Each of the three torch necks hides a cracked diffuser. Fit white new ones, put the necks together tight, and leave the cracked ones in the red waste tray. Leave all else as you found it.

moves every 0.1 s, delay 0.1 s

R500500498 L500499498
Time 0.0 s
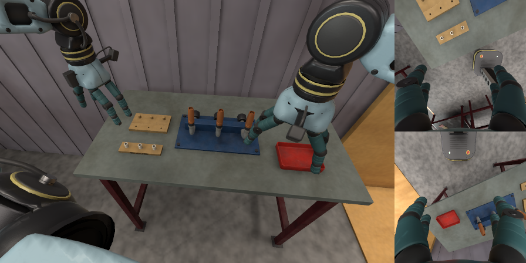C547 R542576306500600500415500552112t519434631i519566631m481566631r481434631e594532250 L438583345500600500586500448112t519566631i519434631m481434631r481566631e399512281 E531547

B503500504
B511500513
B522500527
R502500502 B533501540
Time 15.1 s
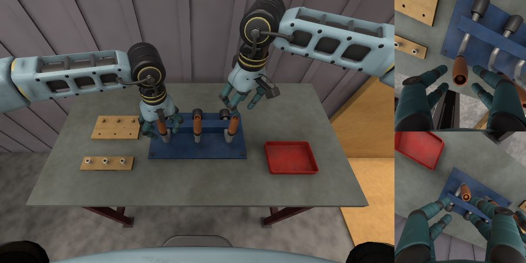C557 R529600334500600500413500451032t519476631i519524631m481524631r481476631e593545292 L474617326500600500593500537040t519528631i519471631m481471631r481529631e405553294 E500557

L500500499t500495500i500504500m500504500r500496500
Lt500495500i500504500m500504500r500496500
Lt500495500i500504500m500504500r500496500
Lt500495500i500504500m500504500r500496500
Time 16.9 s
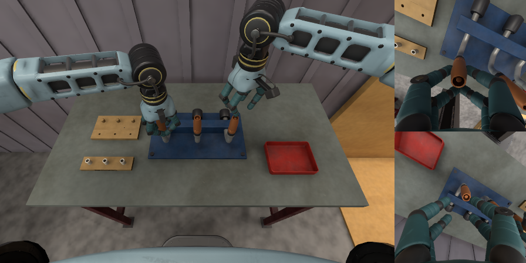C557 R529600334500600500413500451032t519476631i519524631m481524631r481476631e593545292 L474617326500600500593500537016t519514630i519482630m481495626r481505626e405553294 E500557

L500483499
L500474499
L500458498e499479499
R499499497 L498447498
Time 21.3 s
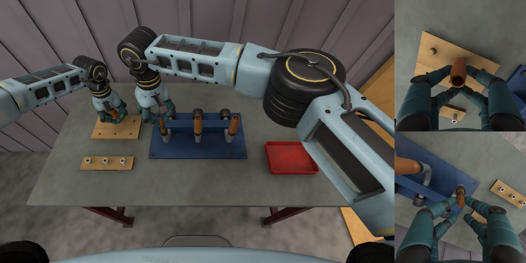C557 R471614335500600500413500451010t519488631i519514631m481513631r481487631e538552299 L423645357498600499593502537016t519514630i519482631m481495626r481505626e400563289 E500557

R499500497500482500500t500519489i500470482m500472483r500528483
R498500496500469500500t500526484i500461472m500464473r500536473
R496499493500452500500i500462472m500470477r500530477
R496498490500439500500t500526483i500460469m500468474r500532474
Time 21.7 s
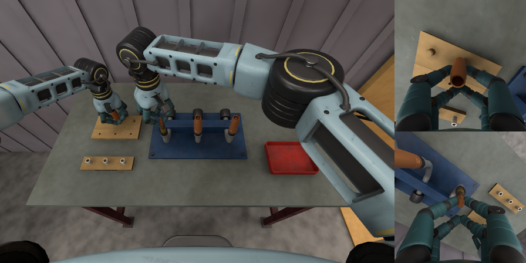C557 R470614335500600500422500438005t519490630i519512630m481505628r481495628e538552299 L423646357498600499593502537016t519514630i519482631m481495626r481505626e401564289 E500557

R497498488500430501500i500459467m500467473r500533473
R499498487500426501500
R501498486500425501500t500526483
R504498487500425500500
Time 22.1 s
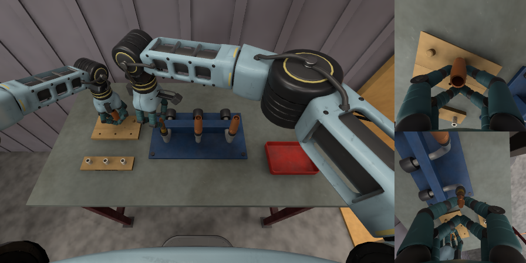C557 R468614332500600500480500402005t519491629i519511630m481505627r481495627e538552299 L423646357498600499593502537016t519514630i519482631m481495626r481505626e401564289 E500557

R506498487500425500500
R509498488500424500500
R511498490500424500500
R513498492500424500500
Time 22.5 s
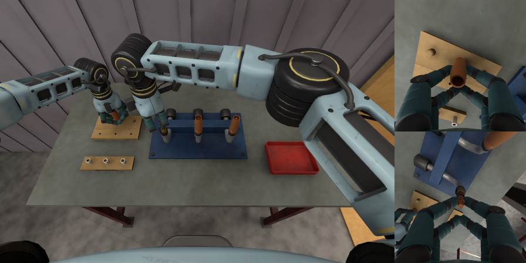C557 R469614328500600500558500418005t519490629i519511630m481505627r481495627e541552299 L423646357498600499593502537016t519514630i519482631m481495626r481505626e401564289 E500557

R514498495501425500500
R515498497500425500500
R515498500500425500500
R514498502500425500500
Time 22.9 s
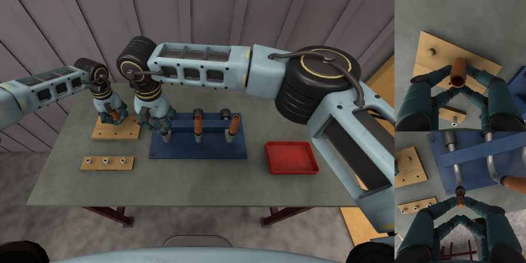C557 R472614326500600500599500487005t519490629i519511630m481505627r481495627e545552301 L423646357498600499593502537016t519514630i519482631m481495626r481505626e401564289 E500557

R513498505500425501500
R512498507500425501500
R510498509500424501500
R508498511501424500500
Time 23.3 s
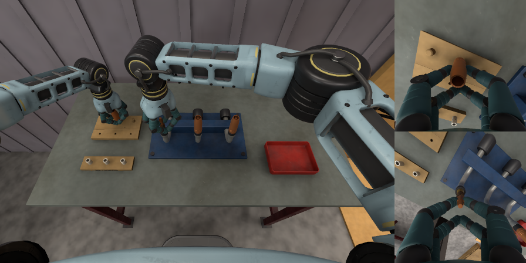C557 R476614327500600499577500564005t519490629i519511630m481505627r481495627e548552301 L423646357498600499593502537016t519514630i519482631m481495626r481505626e401564289 E500557

R506498512501424500500 Lt500472485i500545465
R504498512501425500500
R501498512500425501500
R498498512500426501500
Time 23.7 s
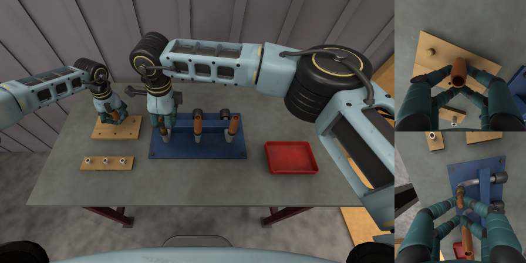C557 R477614331500600500505500600005t519490629i519511630m481505627r481495627e548552301 L423646357498600499593502537016t519514630i519482630m481495626r481505626e400564289 E500557

R496498510500429501500
R495498508500437500500
R497498505500455500500
hold
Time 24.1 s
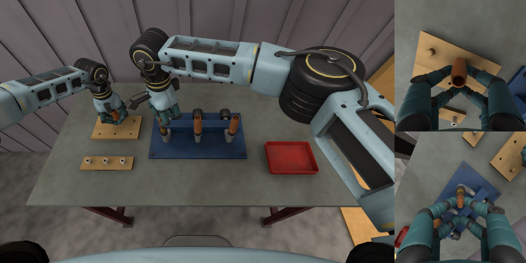C557 R476614334500600500433500574005t519490629i519511630m481505627r481495627e545552301 L423646357498600499593502537016t519514630i519482630m481495626r481505626e400564289 E500557

hold
hold
hold
hold
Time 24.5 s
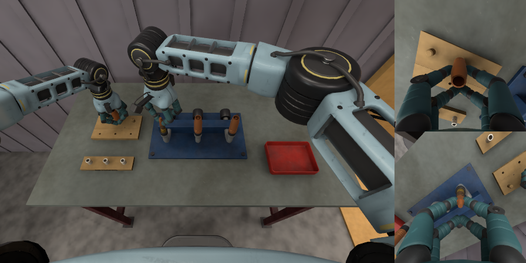C557 R476614335500600500418501558005t519490629i519511630m481505627r481495627e544552301 L423646357498600499593502537016t519514630i519482630m481495626r481505626e401564289 E500557

Rt500521488i500467477m500474481r500526481 L501499498t500478490i500537477m500523485r500478485
R502498499500505500500t500507497i500487495m500490495r500510495 Lt500492498i500514495m500508496r500492496
R503498497500517500500t500499500i500501500m500501500r500499500 Lt500501500i500499500m500499500r500501500
R505499495500531500500t500497500i500503500m500503500r500497500 L501499499t500503500i500497500m500497500r500503500
R506499492500549500500t500497500i500504500m500503500r500497500 Lt500505499i500495500m500495500r500504500
